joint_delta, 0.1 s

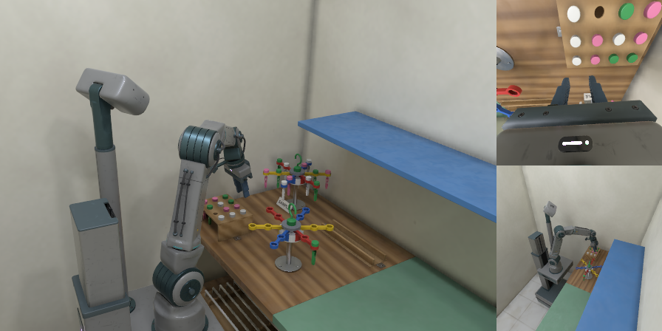R joints -13 10 36 105 -19 57 51, 418 315 163, 27 4 -96, -11 99 1, 35. Torso joints 377. Base. Camera -287 -1035 934, 43 81 -40, 89 -46 3

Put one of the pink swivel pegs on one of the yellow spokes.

R448569499468463511572500 B500500500
